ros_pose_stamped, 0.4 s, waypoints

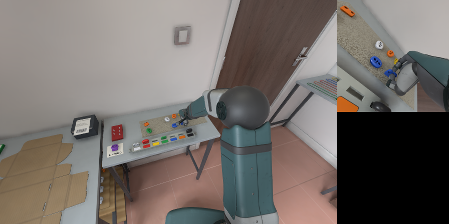R 615 159 25, 5 -11 -99, 91 41 0, 0, tips 18 36 106, 19 53 108, 6 45 63. Base. Head 7 44. Camera 22 183 683, 71 9 -69, 12 -99 0
pose: {position: {x: 0.6148, y: 0.1590, z: 0.0245}, orientation: {x: 0.544, y: 0.837, z: -0.031, w: 0.049}}
gripper: {position: 0.0000}
thumb: {thumb_x: 0.0175, thumb_y: 0.0365, thumb_z: 0.1056}
index: {index_x: 0.0193, index_y: 0.0534, index_z: 0.1076}
middle: {middle_x: 0.0064, middle_y: 0.0446, middle_z: 0.0635}
base: {forward: 0.0000, left: 0.0000, turn_left: 0.000}
head: {pan: 0.124, tilt: 0.767}

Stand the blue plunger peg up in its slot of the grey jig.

pose: {position: {x: 0.5424, y: 0.1980, z: 0.0434}, orientation: {x: 0.542, y: 0.840, z: 0.003, w: 0.029}}
gripper: {position: 0.0004}
thumb: {thumb_x: 0.0179, thumb_y: 0.0412, thumb_z: 0.1036}
index: {index_x: 0.0199, index_y: 0.0495, index_z: 0.1055}
middle: {middle_x: 0.0064, middle_y: 0.0448, middle_z: 0.0636}
